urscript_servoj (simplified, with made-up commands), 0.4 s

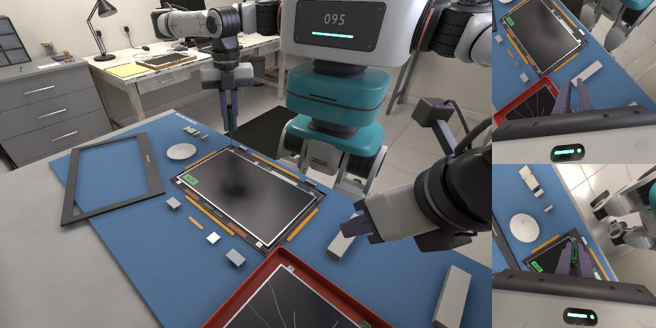R joints 85 54 -81 134 -89 96 37, 319 -190 99, 1 0 -100, -68 73 0, 13. L joints 82 41 -75 69 -69 101 -96, 493 212 119, -30 -40 -87, -80 60 0, 16. Torso joints 356. Base. Camera 793 226 443, -63 -48 -61, -59 80 -2
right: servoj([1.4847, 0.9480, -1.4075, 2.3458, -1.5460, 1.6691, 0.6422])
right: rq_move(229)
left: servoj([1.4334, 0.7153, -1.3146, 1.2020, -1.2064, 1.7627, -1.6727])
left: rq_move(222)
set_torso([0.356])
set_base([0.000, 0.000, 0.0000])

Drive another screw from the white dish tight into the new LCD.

right: servoj([1.4847, 0.9442, -1.4229, 2.3451, -1.5545, 1.6618, 1.5569])
right: rq_move(255)
left: servoj([1.4321, 0.7142, -1.3153, 1.2003, -1.2073, 1.7615, -1.6740])
set_base([0.000, 0.000, -0.0001])
